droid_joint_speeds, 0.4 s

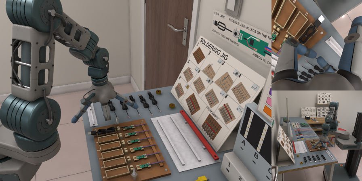R joints 24 -83 12 130 3 36 -45, 383 183 848, 6 1 -100, -20 98 -1, 8, tips 0 -14 127, 124 0 138, 0 14 128, -124 0 138. Torso joints 552. Base. Camera 454 -601 1459, 5 84 -53, 100 -7 -2

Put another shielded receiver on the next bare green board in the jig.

[-0.32, -0.50, 0.21, -0.23, 0.22, -0.01, 0.68, 0.95, 0.000, 0.000, 0.000, 0.000, 0.000, 0.000, 0.000, 0.000, 0.000, 0.000, 0.000, 0.000, 0.001, 0.000, 0.000, 0.000]
